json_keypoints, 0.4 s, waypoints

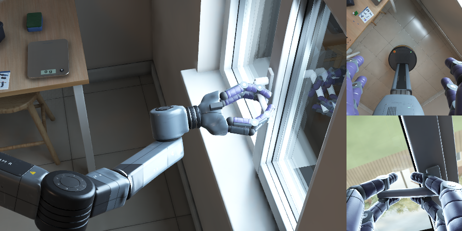R 705 -748 1307, 69 -72 2, 68 67 30, 22, tips 22 -21 176, 22 21 176, -22 20 176, -22 -18 175. L 447 -19 1570, 0 0 -100, 0 -100 0, 151, tips 22 88 176, 22 -88 176, -22 -88 176, -22 88 176. Camera -278 -1078 2431, 55 35 -76, 54 -84 1
{"right": {"points": [621.5, -661.1, 1305.0, 690.1, -761.7, 1300.9, 719.2, -733.5, 1313.5], "thumb": [22.1, -20.6, 175.6], "index": [22.1, 21.0, 175.9], "middle": [-22.1, 20.4, 175.9], "ring": [-22.1, -17.8, 174.9]}, "left": {"points": [446.6, -18.4, 1690.1, 447.2, -104.4, 1570.4, 446.9, 66.9, 1569.9], "thumb": [22.1, 87.6, 175.9], "index": [22.1, -87.7, 175.8], "middle": [-22.1, -87.7, 175.8], "ring": [-22.1, 87.7, 175.8]}}

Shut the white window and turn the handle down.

{"right": {"points": [637.9, -652.4, 1273.1, 709.9, -750.0, 1260.6, 734.1, -726.1, 1285.7], "thumb": [22.1, -20.7, 175.6], "index": [22.1, 21.1, 175.8], "middle": [-22.1, 20.2, 175.8], "ring": [-22.1, -23.0, 175.9]}, "left": {"points": [444.6, -17.8, 1690.2, 445.3, -104.0, 1570.6, 444.9, 67.3, 1569.8]}}
